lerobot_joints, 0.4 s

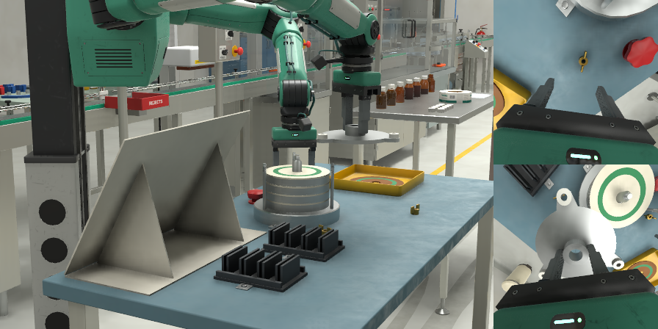R joints 100 44 -114 102 -87 72 26, 588 -238 222, 0 0 -100, -50 87 0, 44. L joints 82 21 -118 105 74 -63 4, 474 47 55, 0 0 -100, -100 -7 0, 77. Torso joints 789. Base. Camera 342 -1879 477, 1 98 -20, 100 -1 0
{"right_j1.pos": 100.3, "right_j2.pos": 44.3, "right_j3.pos": -113.8, "right_j4.pos": 102.2, "right_j5.pos": -86.5, "right_j6.pos": 72.3, "right_j7.pos": 26.1, "right_grip.pos": 40, "left_j1.pos": 82.4, "left_j2.pos": 20.7, "left_j3.pos": -117.8, "left_j4.pos": 104.6, "left_j5.pos": 73.6, "left_j6.pos": -62.8, "left_j7.pos": 3.5, "left_grip.pos": 70, "t1.pos": 789.0, "forward.pos": 0.0, "left.pos": 0.0, "turn_left.pos": 0.0}

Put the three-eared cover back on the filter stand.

{"right_j1.pos": 100.1, "right_j2.pos": 43.5, "right_j3.pos": -115.2, "right_j4.pos": 115.1, "right_j5.pos": -91.3, "right_j6.pos": 70.4, "right_j7.pos": 40.4, "right_grip.pos": 31, "left_j1.pos": 82.4, "left_j2.pos": 20.8, "left_j3.pos": -117.8, "left_j4.pos": 104.6, "left_j5.pos": 73.6, "left_j6.pos": -62.8, "left_j7.pos": 3.6, "left_grip.pos": 70, "t1.pos": 789.1, "forward.pos": 0.2, "left.pos": 0.0, "turn_left.pos": 0.0}
